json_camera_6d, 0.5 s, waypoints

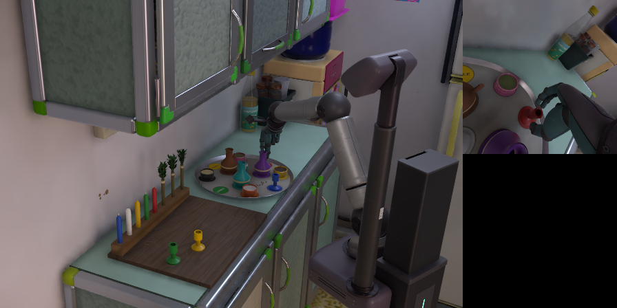R 134 -7 2253, -4 91 40, -12 -41 91, 38, tips 15 20 124, 24 73 125, 6 73 125, -10 39 64, -22 40 58. Base. Camera 976, 3 -91 -41
{"arm": {"position": [0.134, -0.007, 2.253], "rotation": [-0.992, 0.013, -0.123, -0.118, -0.405, 0.907], "gripper": 0.038, "thumb": [0.015, 0.020, 0.124], "index": [0.024, 0.073, 0.125], "middle": [0.006, 0.073, 0.125], "ring": [-0.010, 0.039, 0.064], "little": [-0.022, 0.040, 0.058]}, "base": [0.000, 0.000, 0.000]}

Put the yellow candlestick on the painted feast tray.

{"arm": {"position": [0.111, -0.049, 2.169], "rotation": [-0.992, 0.013, -0.124, -0.118, -0.406, 0.906], "gripper": 0.038, "thumb": [0.015, 0.021, 0.124], "index": [0.024, 0.073, 0.125], "middle": [0.006, 0.074, 0.125], "ring": [-0.010, 0.040, 0.066], "little": [-0.022, 0.039, 0.059]}, "base": [0.000, 0.000, 0.000]}
